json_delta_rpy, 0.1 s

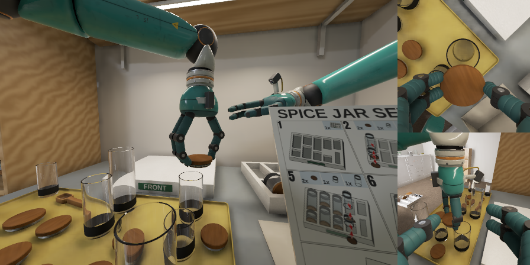R 517 -173 259, -8 97 -22, 99 10 8, 61, tips 0 -40 145, 12 38 146, -12 38 146. L 477 -56 162, 0 1 -100, 40 -92 -2, 51, tips 0 34 145, 12 -34 146, -12 -34 146. Base. Camera 188 -13 236, 99 -14 -8, -14 -99 0

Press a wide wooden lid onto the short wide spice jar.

{"right": {"position": {"x": -0.6, "y": 4.5, "z": 4.9}, "rotation": {"roll": 1.9, "pitch": 1.5, "yaw": -2.0}}, "left": {"grip": 0.29}}
